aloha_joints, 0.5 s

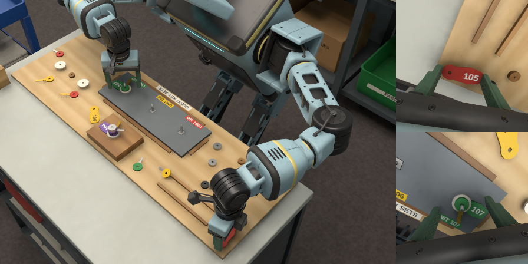R joints 132 38 -88 122 -78 93 37, 409 -130 54, 0 0 -100, 74 -67 0, 82. L joints 138 58 -105 76 -81 91 -59, 571 458 33, -1 -1 -100, -97 -24 1, 71. Torso joints 336. Base. Camera 1026 804 1097, -46 -45 -76, -70 72 0
[2.404, 1.018, -1.836, 1.331, -1.416, 1.583, -1.036, 0.64, 2.309, 0.662, -1.530, 2.134, -1.368, 1.624, 0.650, 0.74, 0.336, 0.000, 0.000, 0.000]

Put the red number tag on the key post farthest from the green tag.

[2.513, 1.024, -1.851, 1.669, -1.367, 1.608, -0.362, 0.55, 2.323, 0.616, -1.484, 1.951, -1.346, 1.695, -0.029, 0.74, 0.333, 0.000, 0.000, 0.000]
